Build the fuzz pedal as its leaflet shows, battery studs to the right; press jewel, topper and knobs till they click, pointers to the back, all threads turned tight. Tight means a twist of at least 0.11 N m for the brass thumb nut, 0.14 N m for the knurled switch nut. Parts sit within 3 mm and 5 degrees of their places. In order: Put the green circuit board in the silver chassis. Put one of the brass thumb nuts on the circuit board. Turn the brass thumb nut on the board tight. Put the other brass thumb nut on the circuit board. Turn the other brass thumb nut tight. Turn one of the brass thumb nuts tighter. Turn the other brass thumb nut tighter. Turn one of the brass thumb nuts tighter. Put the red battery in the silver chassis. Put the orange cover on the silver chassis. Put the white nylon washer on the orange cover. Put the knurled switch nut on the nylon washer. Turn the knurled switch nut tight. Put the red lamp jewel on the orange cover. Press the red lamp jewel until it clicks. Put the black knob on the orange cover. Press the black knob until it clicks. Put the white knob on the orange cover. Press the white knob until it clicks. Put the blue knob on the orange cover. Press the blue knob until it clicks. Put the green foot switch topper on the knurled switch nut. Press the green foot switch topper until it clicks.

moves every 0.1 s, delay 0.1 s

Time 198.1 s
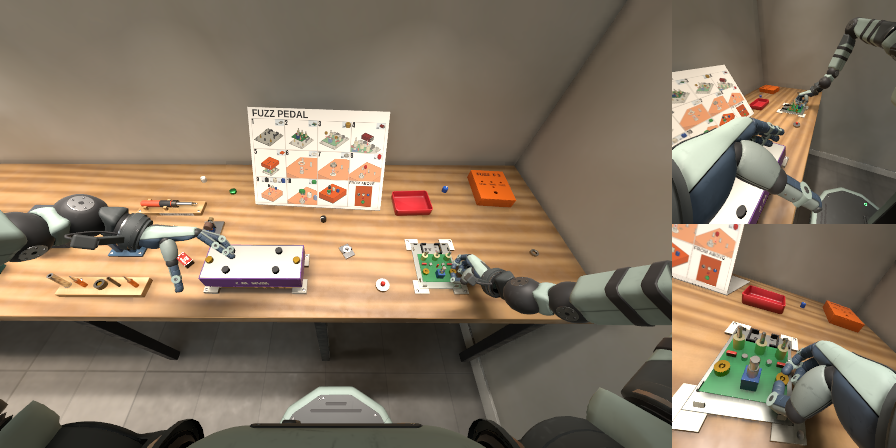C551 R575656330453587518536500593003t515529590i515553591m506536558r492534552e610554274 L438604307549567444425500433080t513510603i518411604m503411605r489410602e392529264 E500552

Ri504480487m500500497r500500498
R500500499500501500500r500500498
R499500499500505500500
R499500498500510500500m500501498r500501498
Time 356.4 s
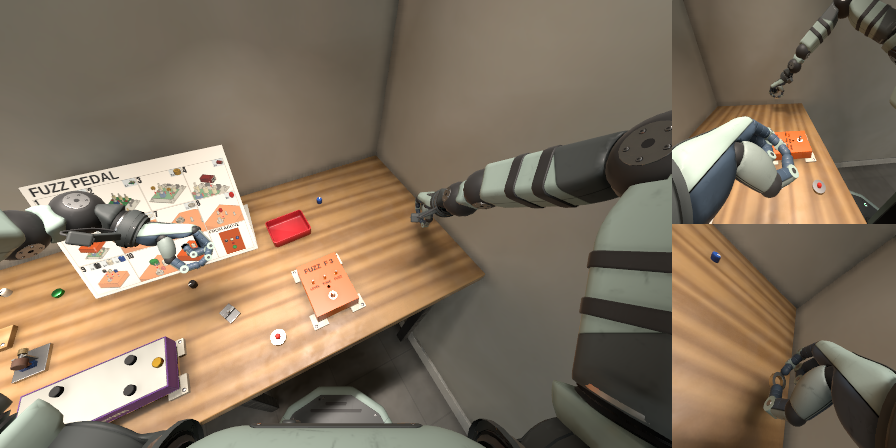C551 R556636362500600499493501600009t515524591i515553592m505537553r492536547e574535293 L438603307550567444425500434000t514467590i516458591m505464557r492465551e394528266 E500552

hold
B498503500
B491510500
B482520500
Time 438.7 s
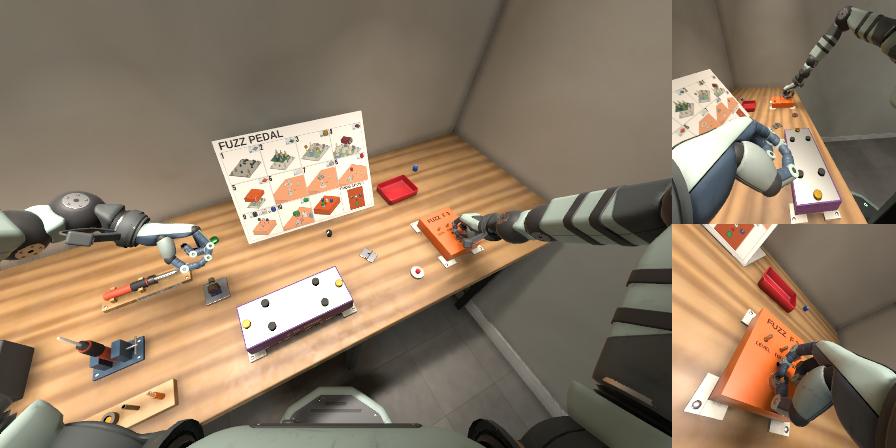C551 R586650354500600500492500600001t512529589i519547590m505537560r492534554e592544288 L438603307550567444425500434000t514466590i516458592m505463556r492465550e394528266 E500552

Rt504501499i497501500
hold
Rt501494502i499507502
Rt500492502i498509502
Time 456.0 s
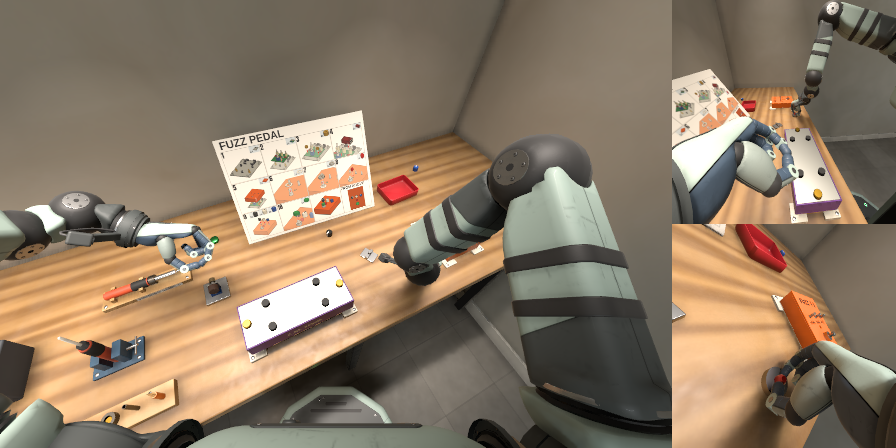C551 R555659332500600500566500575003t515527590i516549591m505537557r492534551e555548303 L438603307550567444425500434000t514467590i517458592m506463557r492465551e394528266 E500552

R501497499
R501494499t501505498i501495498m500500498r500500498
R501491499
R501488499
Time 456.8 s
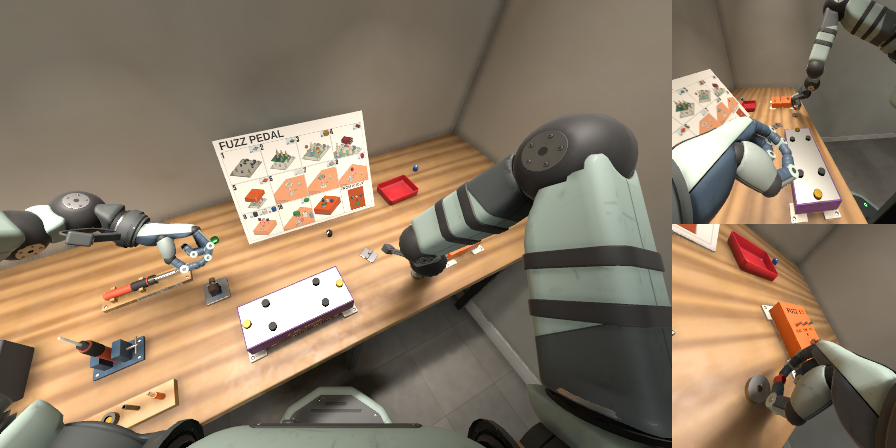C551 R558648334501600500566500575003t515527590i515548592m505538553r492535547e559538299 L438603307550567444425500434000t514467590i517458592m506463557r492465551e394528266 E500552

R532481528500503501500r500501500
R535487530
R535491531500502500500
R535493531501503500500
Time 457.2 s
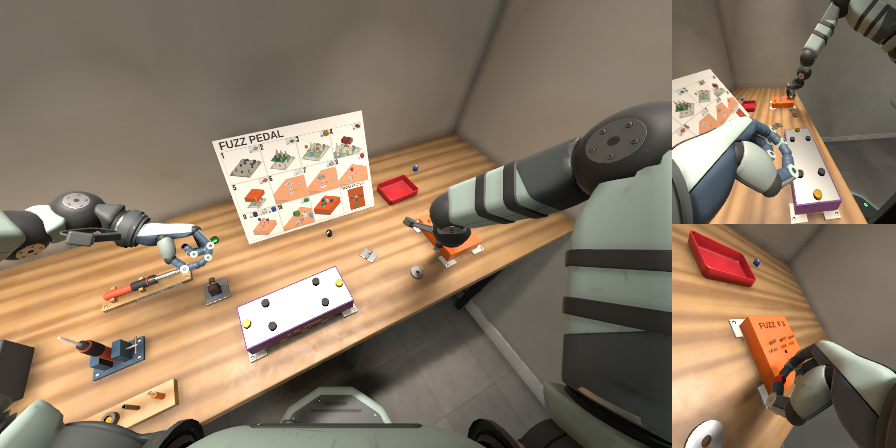C551 R574641349500600500569500572003t515527590i515548592m505538553r492536547e569536295 L438603307550567444425500434000t514467590i517458592m506463557r492465551e394528266 E500552

R531500527
R525506522500501500500
R519508516500501500500
R513506510501501500500
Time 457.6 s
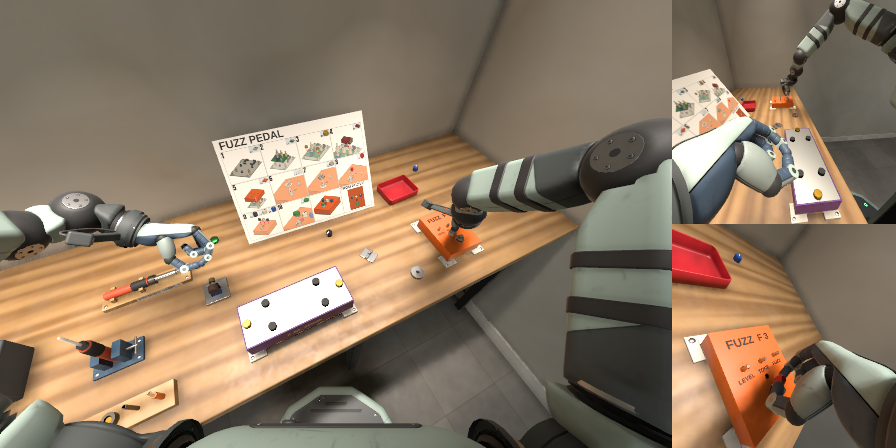C551 R583643358500600500571501571003t515527590i515548592m505538553r492536547e573541297 L438603307550567444425500434000t514467590i517458592m506463557r492465551e394528265 E500552

R506503504
hold
R500499499
hold
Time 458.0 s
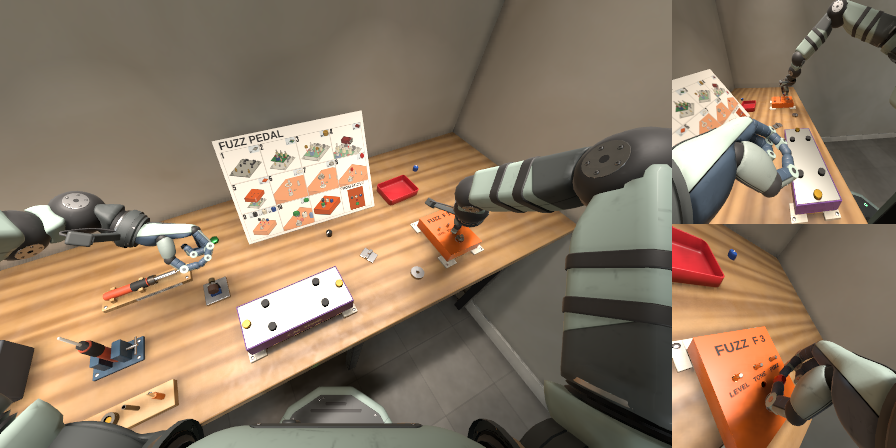C551 R584644359500600500571500570003t515527590i515548592m505538553r492536547e574543297 L438603307550567444425500434000t514467590i517458592m506463557r492465551e394528265 E500552

hold
R500502500
R500504499
R499505499
R499505499500500499500
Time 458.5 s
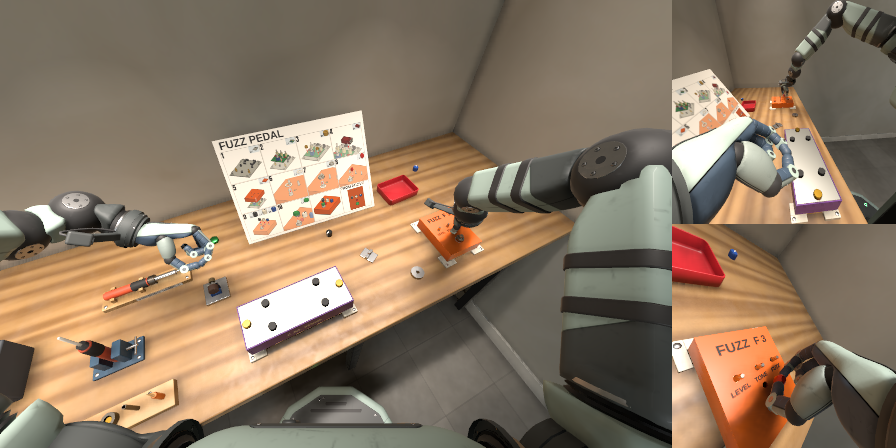C551 R584646359500600500571500570003t515527590i515548592m505538553r492536547e573544298 L438603307550567444425500434000t514467590i517458592m506463557r492465551e394528265 E500552

R500505499
R500505499
R500505499
R500505500
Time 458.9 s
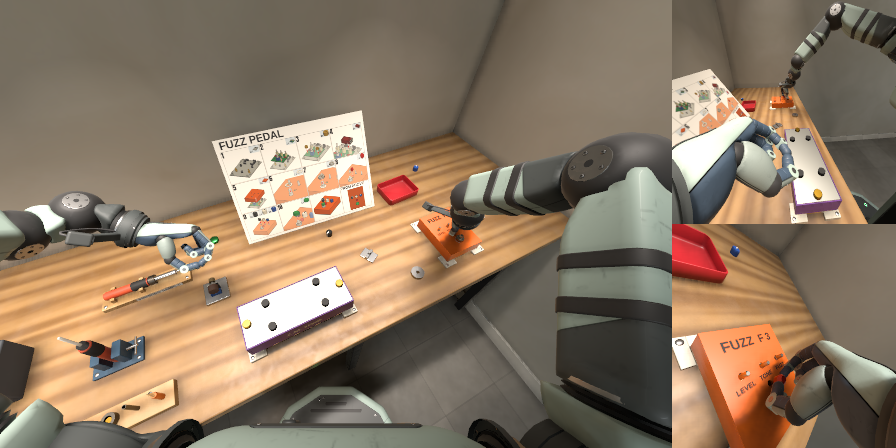C551 R584648359501600500571499570003t515527590i515548592m505538553r492536547e572546299 L438603307550567444425500434000t514467590i517458592m506463557r492465551e394528265 E500552

R500505500
R500504499
R500503499
R501503499
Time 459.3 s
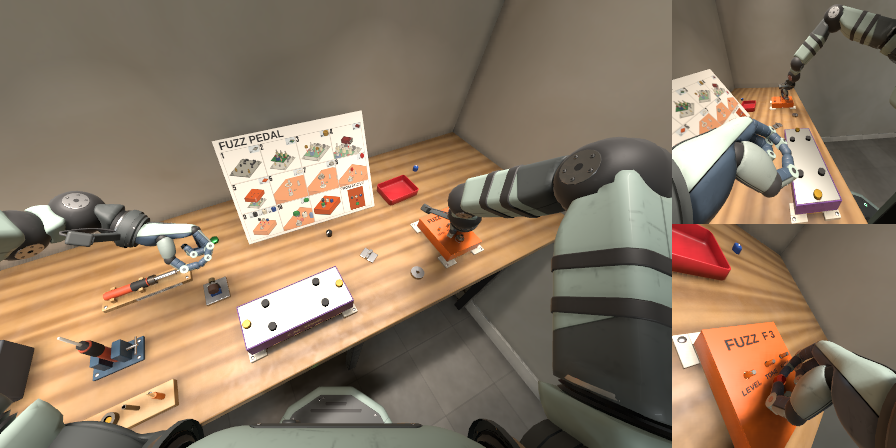C551 R584650359501600500571499570003t515527590i515548592m505538553r492536547e572547300 L438603307550567444425500434000t514467590i517458592m506463557r492465551e394528265 E500552

hold
R501500499t500504499
hold
hold
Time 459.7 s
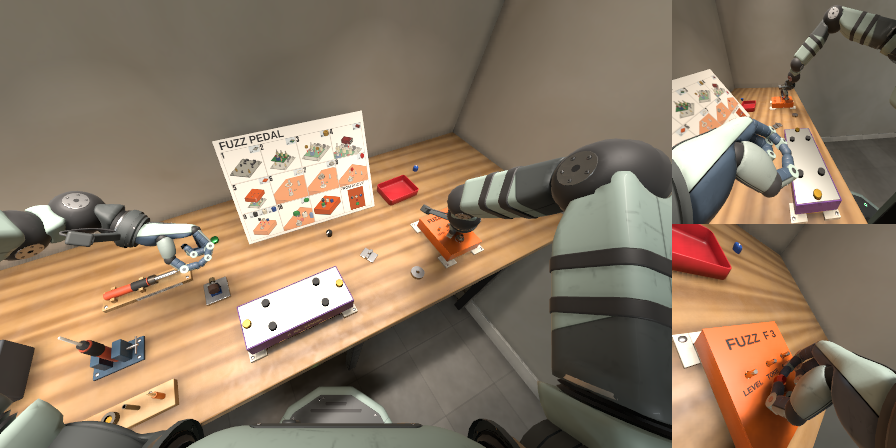C551 R584651360501600500571499570003t515527590i515548592m505538553r492536547e572547300 L438603307550567444425500434000t514467590i517458592m506463557r492465551e394528266 E500552

hold
hold
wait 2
R501500498t500502499i500498499
Rt500499500i500500501
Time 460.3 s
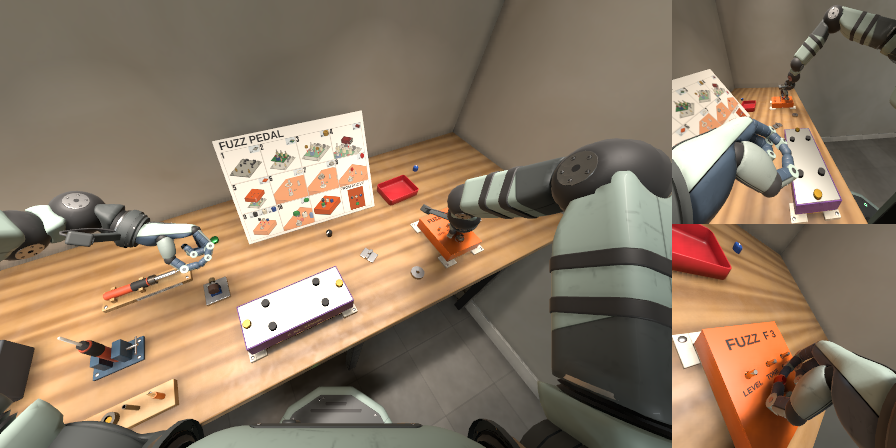C551 R584650360501600500571499570003t515527590i515548592m505538553r492536547e572547300 L438603307550567444425500434000t514467590i517458592m506463557r492465551e394528265 E500552

Ri500501500
Rt500499500
Rt500499500i500501499
Rt500498500i500502500
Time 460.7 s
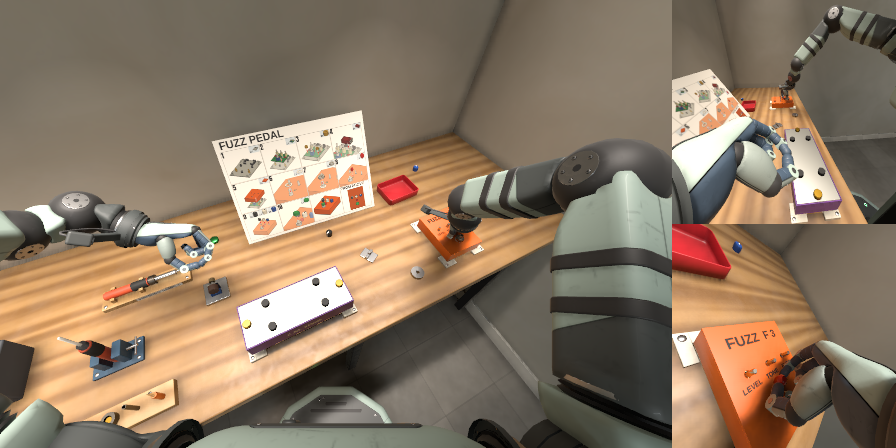C551 R584651359501600500571499570006t514526590i515550592m505538553r492536547e572547300 L438603307550567444425500434000t514467590i517458592m506463557r492465551e394528265 E500552

Rt500495500i500504500
R500499499t500497500m500500501r500500501
Rt500499501i499504500m500499504r500499504
Rt500502501m500498506r500498505
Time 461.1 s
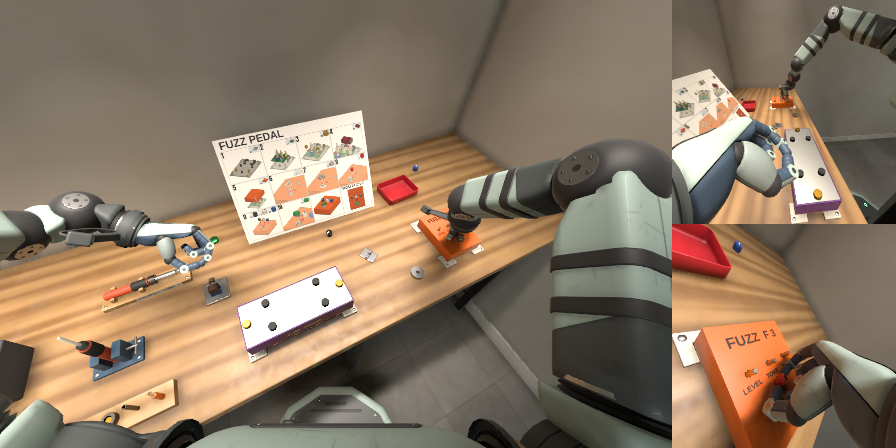C551 R584651359501600500571499570011t514522590i515554592m505537554r492536549e572547300 L438603307550567444425500434000t514467590i517458592m506463557r492465551e394528265 E500552

Rm500499506r500498506
Rt500501500m500500505
Rr500500503
Rm500501502
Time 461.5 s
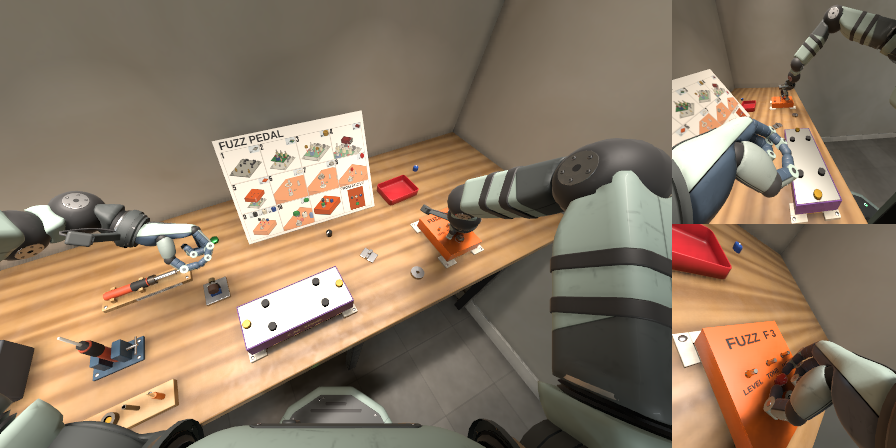C551 R584651359501600500571499570010t514523591i514556592m505536561r492534555e572547300 L438603307550567444425500434000t514467590i517458592m506463557r492465551e394528265 E500552

R501499499
R501497499m500500501
R501495499
R500493499
R500493498
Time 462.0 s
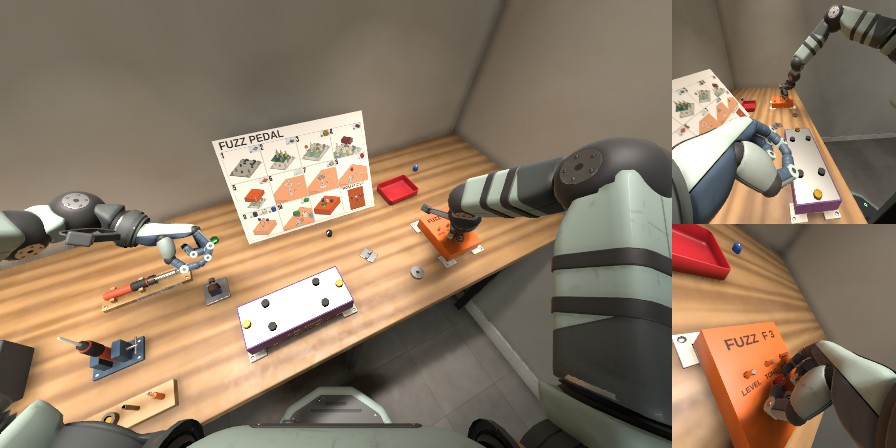C551 R584649359501600500571499570010t514523591i514556592m505536562r492534555e572546299 L438603307550567444425500434000t514467590i517458592m506463557r492465551e394528265 E500552

R500494498499500500500
R501496498
hold
hold
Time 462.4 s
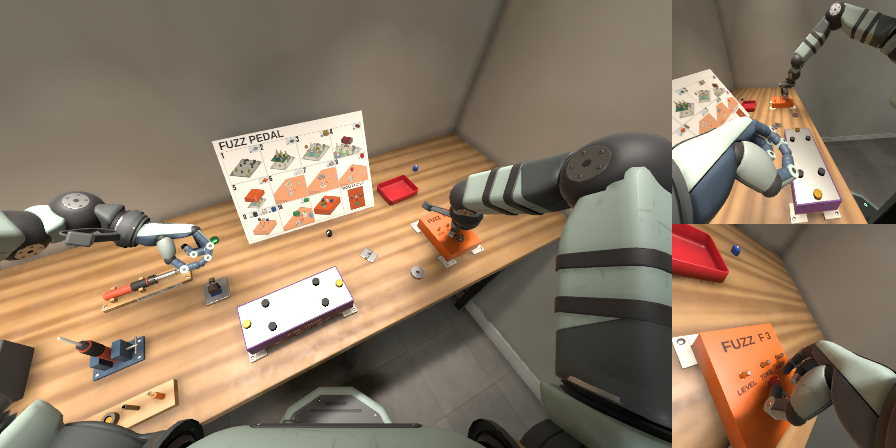C551 R584647359501600499571500570010t514523591i514556592m505536562r492534555e572545299 L438603307550567444425500434000t514467590i517458592m506463557r492465551e394528265 E500552

Lt500499499
Rt500503500i500496500
Rt500505500i501495500
Ri501495500
R500499499i501495500
Ri500495500
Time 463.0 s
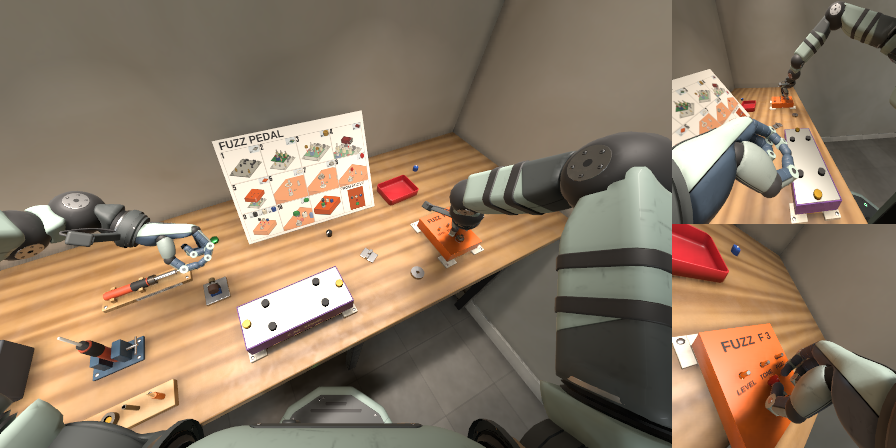C551 R584647359501600499571500570003t514528591i515551592m505536562r492534555e572545299 L438603307550567444425500434000t514467590i517458591m506463557r492465551e394528265 E500552

Rt500501500i500495500
Rt500502500i500495500 Lt501498499
Rt500504500i501495499
Rt500504500
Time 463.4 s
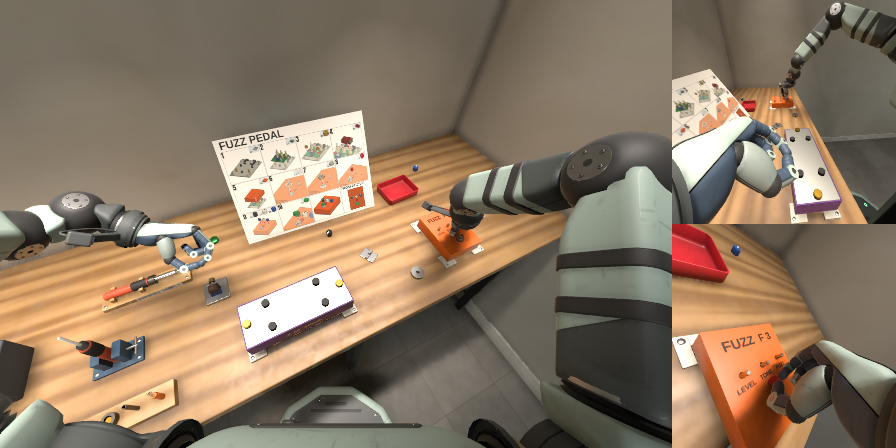C551 R584647359501600499571500570000t514530591i516544592m505536562r492534555e572545299 L438603307550567444425500434000t515467590i517458591m506463557r492465551e394528265 E500552

Rt500504500 Lt500498499
Rt500505500i500499500
Rt500503500
Rt500502498i500497498m500500499r500500499
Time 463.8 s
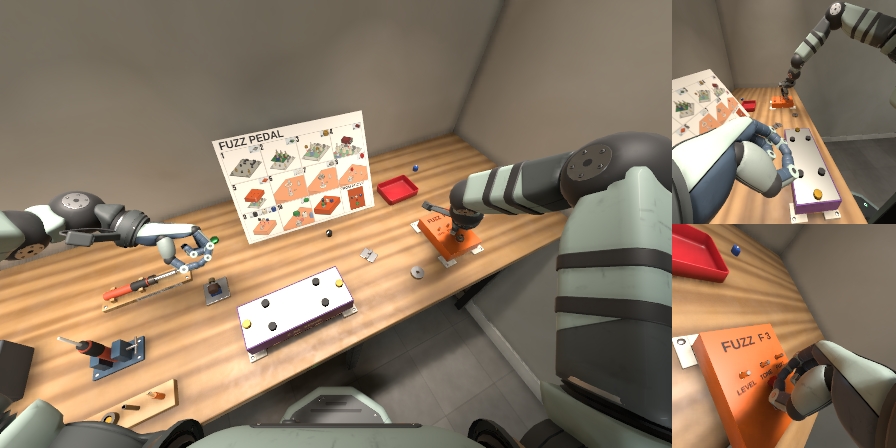C551 R584647359501600499571500570000t514534591i516543592m505536562r492534555e572545299 L438603307550567444425500434000t514467590i517458591m506463557r492465551e394528265 E500552

Rt501502498m500500498r500500498
Rm500500497r500500497
R501501499501500501500m500500497
R501504499r500500498
R501506498m500500498r500501499
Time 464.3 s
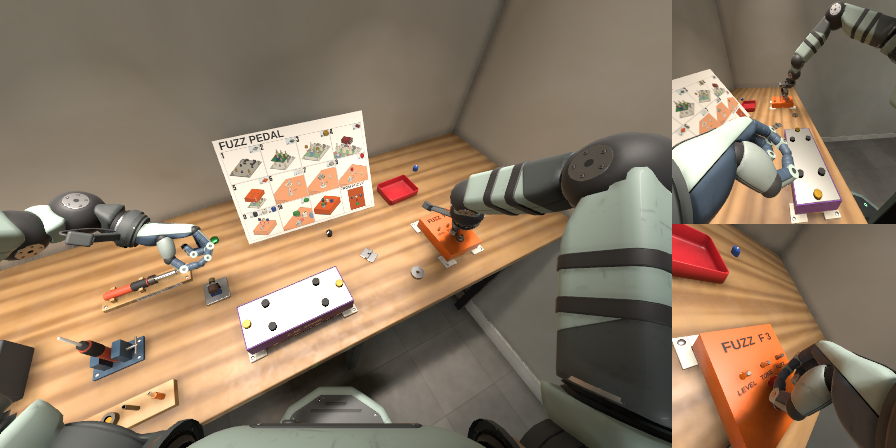C551 R584648359500600500571500570000t515534591i516543591m505536559r492534552e573545299 L438603307550567444425500434000t514467590i517458591m506463557r492465551e394528265 E500552

R501506499r500501499
R500507498
R500509498
R500511498t500502499
